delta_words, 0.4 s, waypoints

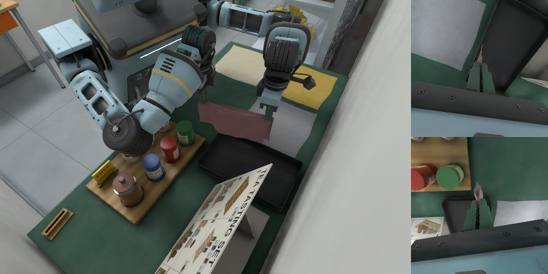R -31 551 596, 0 100 0, 39 0 92, 3. L 172 549 513, 1 100 -1, -40 0 -91, 2. Base. Camera 729, -3 78 62, 100 4 0

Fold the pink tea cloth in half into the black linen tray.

R right 9 down 4 near 21 tipnear 3 cw 3 close 3 L right 5 down 5 near 29 tipnear 3 cw 3 close 2 B500500500
